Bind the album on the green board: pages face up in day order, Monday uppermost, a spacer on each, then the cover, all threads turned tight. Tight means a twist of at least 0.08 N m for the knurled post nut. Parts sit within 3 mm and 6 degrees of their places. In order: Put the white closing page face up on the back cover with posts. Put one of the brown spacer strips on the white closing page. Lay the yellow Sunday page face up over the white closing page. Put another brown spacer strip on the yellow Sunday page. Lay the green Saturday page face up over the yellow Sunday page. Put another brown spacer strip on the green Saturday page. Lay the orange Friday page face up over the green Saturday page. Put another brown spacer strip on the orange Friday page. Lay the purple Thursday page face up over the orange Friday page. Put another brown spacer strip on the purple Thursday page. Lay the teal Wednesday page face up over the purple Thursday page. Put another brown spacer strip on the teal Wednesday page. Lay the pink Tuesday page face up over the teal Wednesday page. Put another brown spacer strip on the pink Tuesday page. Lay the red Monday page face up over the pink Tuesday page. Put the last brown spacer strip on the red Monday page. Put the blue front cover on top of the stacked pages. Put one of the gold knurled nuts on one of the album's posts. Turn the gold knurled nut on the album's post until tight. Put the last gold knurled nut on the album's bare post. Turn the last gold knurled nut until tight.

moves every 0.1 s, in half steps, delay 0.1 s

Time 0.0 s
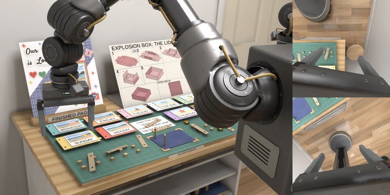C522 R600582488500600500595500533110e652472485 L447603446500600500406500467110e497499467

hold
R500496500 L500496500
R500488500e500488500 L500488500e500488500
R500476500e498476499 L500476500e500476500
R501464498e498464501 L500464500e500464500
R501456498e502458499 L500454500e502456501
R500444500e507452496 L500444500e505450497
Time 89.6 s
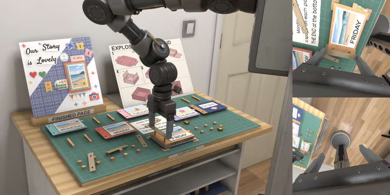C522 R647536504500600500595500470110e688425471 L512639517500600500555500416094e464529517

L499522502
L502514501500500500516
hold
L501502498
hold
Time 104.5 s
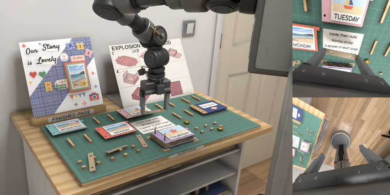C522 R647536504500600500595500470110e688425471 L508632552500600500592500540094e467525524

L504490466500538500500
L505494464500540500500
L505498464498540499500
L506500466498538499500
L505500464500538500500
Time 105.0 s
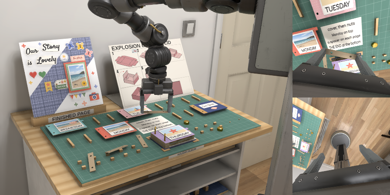C522 R647536504500600500595500470110e688425471 L509631543500600500600500506094e465524521

L505500464500538500500
L505500464500540500500
L505500464500540500500
L505500464500540500500
L505500464500538500500
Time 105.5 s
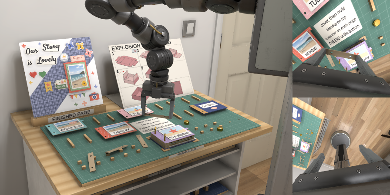C522 R647536504500600500595500470110e688425471 L510631534500600500596500471094e463524518

L505500464500538500500
L505500464500540500500
L507500464500540500500
L505500464500540500500
L505502464500538500500
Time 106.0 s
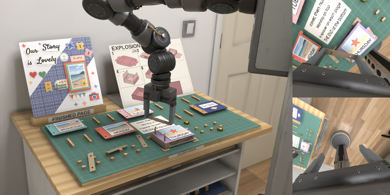C522 R647536504500600500595500470110e688425471 L512631525500600500580500440094e462524516

L504504466500538500500
L504508468498536499500
L504510474499534498500
L503512482500524500500
L502512492e501502509
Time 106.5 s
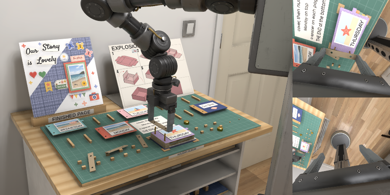C522 R647536504500600500595500470110e688425471 L512632517500600500557500418094e462525514

L501508498500502500500
hold
hold
hold
L500502500
L500506500
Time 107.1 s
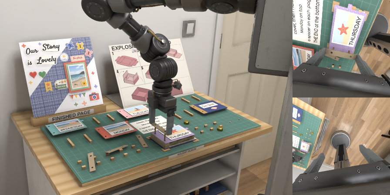C522 R647536504500600500595500470110e688425471 L512634517500600500555500416094e462525515

L500510500
L500512500
L500516500
L500522500
L500526500
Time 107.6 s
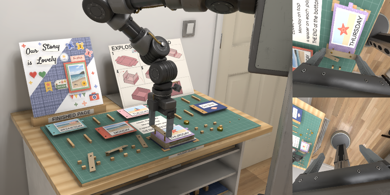C522 R647536504500600500595500470110e688425471 L512637517500600500555500416094e463527517

L502526501
L500520500
L501512498500500500516
hold
hold
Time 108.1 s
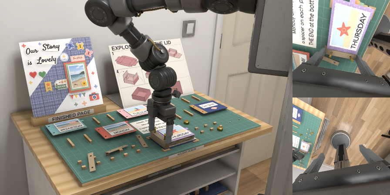C522 R647536504500600500595500470110e688425471 L512642517500600500555500416095e465529518

hold
hold
hold
L500486500
L499472502
L491450503
